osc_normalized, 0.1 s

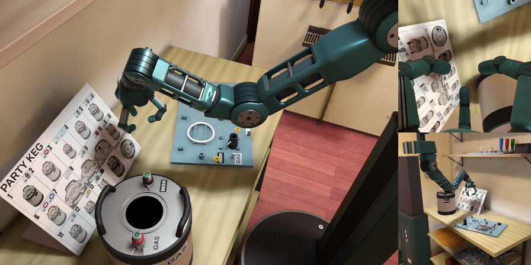R 617 40 1022, 0 1 -100, -71 70 0, 46, tips 0 -32 136, 27 16 137, -27 16 137. Base. Camera 321 665 1705, 14 -67 -73, -98 -20 0

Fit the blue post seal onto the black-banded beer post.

[-0.015, -0.152, -0.045, 0.003, 0.006, -0.120, 0.37, 0.000, 0.000, 0.000, 0.000, 0.000, 0.000, 0.000, 0.000, 0.000, 0.000, 0.000, 0.000]
